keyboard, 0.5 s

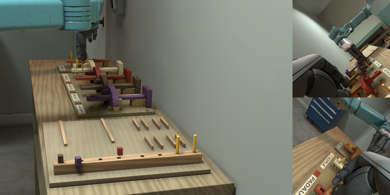R -214 298 1495, -1 100 3, -28 -3 96, 0, tips 15 40 125, 24 54 125, 6 50 125. L -211 261 1699, 19 85 -49, -31 53 79, 5, tips 16 -37 125, 21 -56 125, 4 -57 125. Base. Camera 424, 1 28 96, 100 -4 0

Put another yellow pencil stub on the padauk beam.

R> a3 f8 w8
